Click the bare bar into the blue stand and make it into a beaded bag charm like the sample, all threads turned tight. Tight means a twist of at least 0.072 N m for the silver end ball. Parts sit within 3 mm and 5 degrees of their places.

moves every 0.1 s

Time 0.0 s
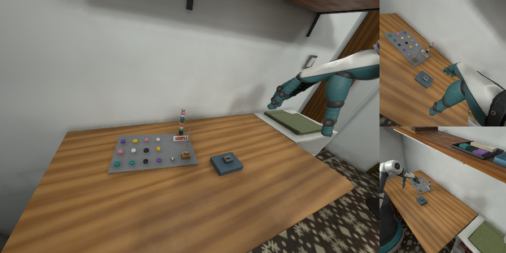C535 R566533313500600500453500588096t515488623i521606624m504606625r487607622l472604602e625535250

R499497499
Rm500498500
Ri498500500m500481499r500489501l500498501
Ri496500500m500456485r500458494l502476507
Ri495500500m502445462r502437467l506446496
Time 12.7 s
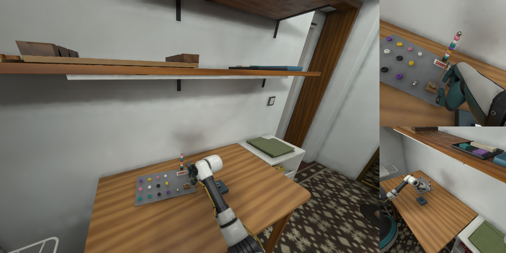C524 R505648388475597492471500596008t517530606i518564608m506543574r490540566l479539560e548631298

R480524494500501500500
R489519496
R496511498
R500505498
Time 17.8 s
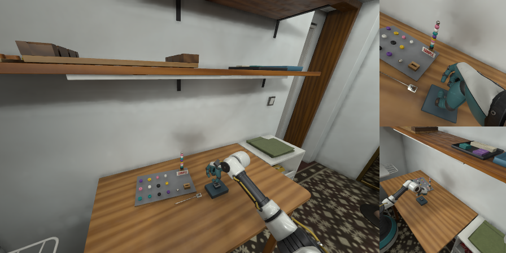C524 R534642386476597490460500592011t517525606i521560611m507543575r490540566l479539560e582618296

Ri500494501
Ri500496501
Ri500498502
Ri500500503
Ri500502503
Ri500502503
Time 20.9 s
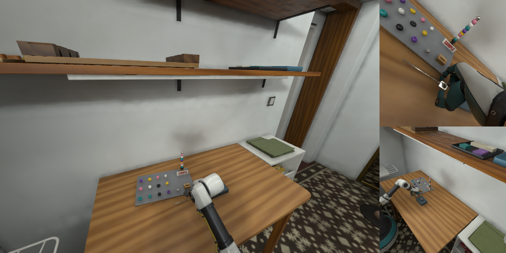C524 R517657370505600502466499594017t517525606i521572626m507543575r490540566l479539560e551642279

R502500490i499498499
R502500490i499497499
R502499490499501499500i499496499
R502498490i500496499
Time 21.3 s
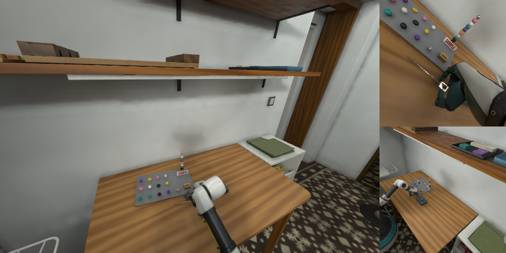C524 R518658366505600502467500594016t517525606i520570625m507543575r490540566l479539560e553643276

R501496494i501497500
R500492498i502500501
R499489502i501502501
R498490502i500503501
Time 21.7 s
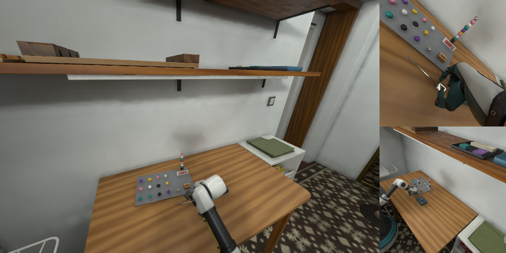C524 R518655366505600502467500594016t517525606i522569625m507543575r490540566l479539560e553642277

R498494501i499502500
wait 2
R500498499
hold
R500498500501501496500i495509490
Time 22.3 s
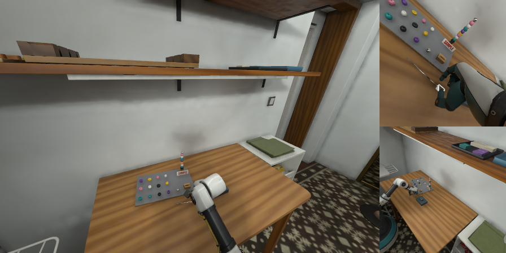C524 R518654366505600502467500594017t517525606i521571625m507543575r490540566l479539560e552642278

R500500500503504490500i495507482
R500501500504506485500i496505484
R500501500504506482500i500497492
R501500500504506481500i501495499
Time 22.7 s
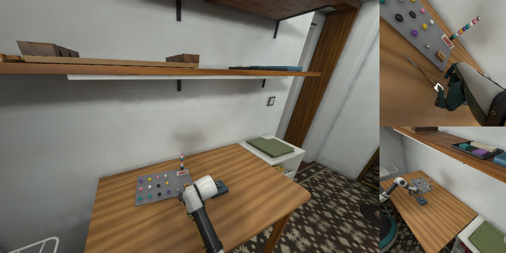C524 R519655367523597505474501596019t517525606i516576608m507543575r490540566l479539560e539644276

R501501500504507481500t500505499i500497499m500500499r500500499l500500499
R501501500505507482500t499500500i500496500m499500500r499500500l500500499
R501501500505506482500t500501499i500496498m500500499
R501500499503505486500t500505498i501491497m500500497r500500497l500501498
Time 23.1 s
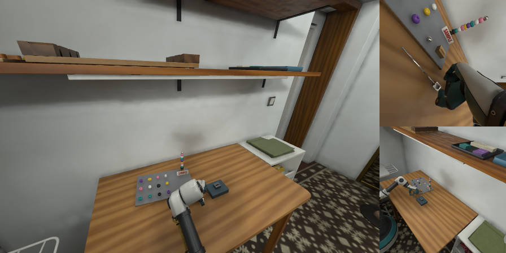C524 R521656367548587508483501599015t517527606i517570607m506543574r490540566l479539559e527644272

R500499499502503492500t500499500i500498500m501500500r501500500l500500501
Rt501503499i501495499m500500499r500500499l500500499
Rt500496502i499503502m500500502r500500502l500500501
Rt500497501
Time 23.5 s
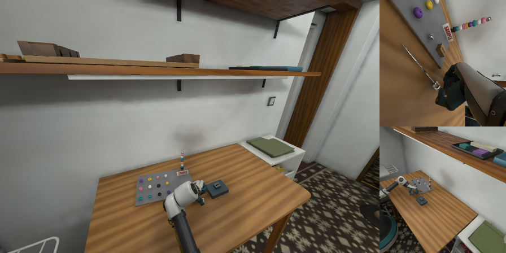C524 R522656368554584508486500599010t517529605i518565606m507543573r490540565l478539558e524643271

hold
R500500499
R500502499
R500504499
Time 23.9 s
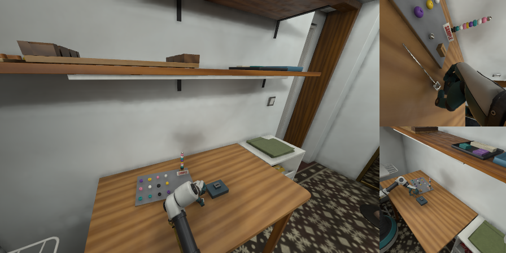C524 R522656368554584508486500599015t517526606i517569608m507543574r490540566l478539559e525643271

R500504499
R500504499
R500503499
R499503499
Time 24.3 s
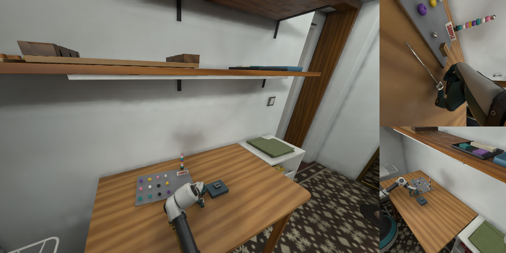C524 R522659368554584508486500599015t517526606i517569608m507543574r490540566l478539559e525644271

R499504499
R500504498
R500504498
R500503499
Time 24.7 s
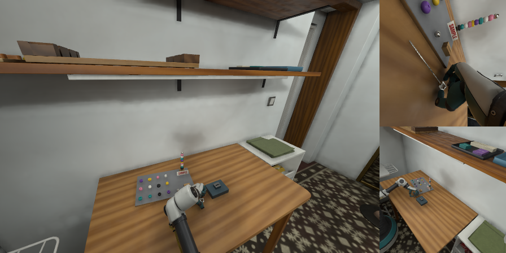C524 R522661368554584508486500599015t517526606i517569608m507543574r490540566l478539559e526644270

R499503499
R499498499
hold
hold
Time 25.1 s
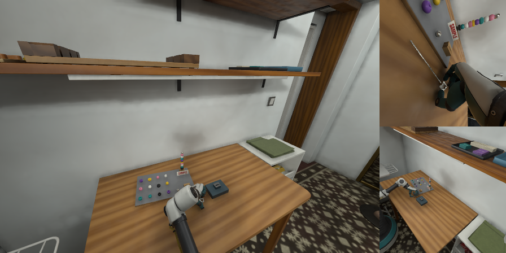C524 R522661368554584508486500599015t517526606i517569608m507543574r490540566l478539559e526644270

hold
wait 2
Rt501505500i501495500
hold
hold
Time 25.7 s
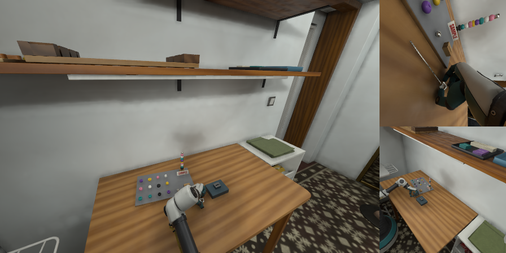C524 R522661368554584508486500599009t518530606i518564608m507543574r490540566l478539559e526644270

Rt500502500i500495500
Ri500495500
Rt500501500
Rt500503500i501495500
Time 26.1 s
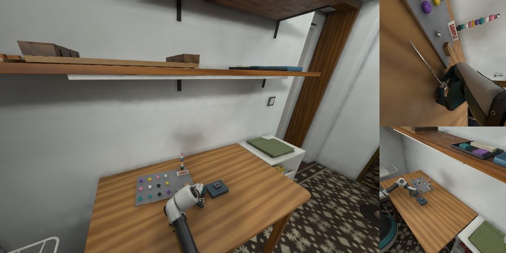C524 R522661368554584508486500599006t518531606i518560608m507543574r490540566l478539559e526644270

Rt500501500i500499500
Rt500504498i501496498m500500499r500500499
Rt500508496i501492496m500500497r500500497l501500497
Ri501493497
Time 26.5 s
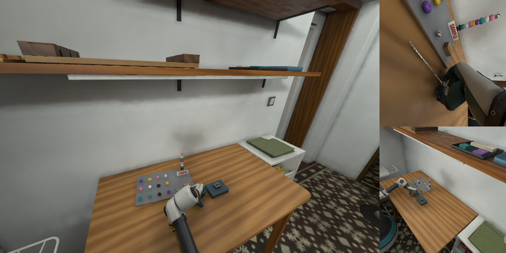C524 R522661368554584508486500599000t518535605i519556606m507543573r490540565l478539558e526644270

Rt500502500i500497500m500500497r500500497
Rt500501500m500500497r500500497l501501498
Rt500502500i500498500m500500497l501501498
Rt500503499i500497499m500500497r500500497l500500498
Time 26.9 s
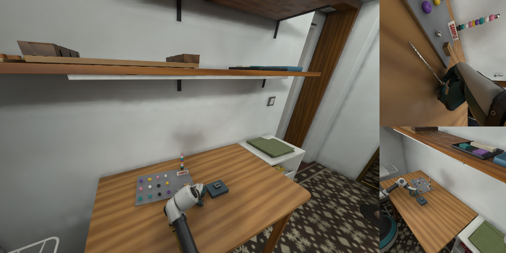C524 R522661368554584508486500599000t518537605i519553606m507544569r490540561l479540555e526644270

Rm500500497r500500497l500500498
Rt501503499m500500497l500500498
Ri501497499m500500497r500501498l500501498
R500499499m500500497r500501498l500501498
Rm500501498
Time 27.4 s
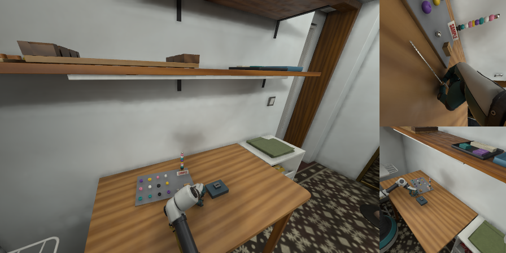C524 R522661368554584508486500599000t518537605i520553607m507544564r490541558l479541552e526644270

Rt500504499i500496499r499501499l500501499
Ri500496498m500501499
Rt501506498i501495498r500502499
Rt501507497i501494497
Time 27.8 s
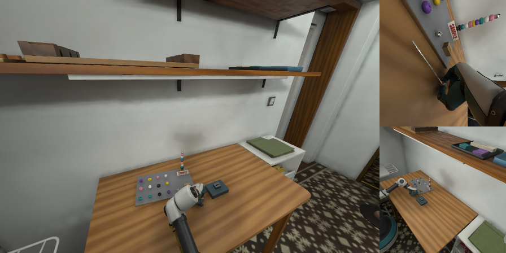C524 R522661368554584508486500599000t518537605i519553607m507545563r490542556l478542551e526644270

R500498499t501508496i501493496
R500496499t501509495i501491495
R500491499500499501500t501508496i501492495
R500486499499499503500t501505498i501495497
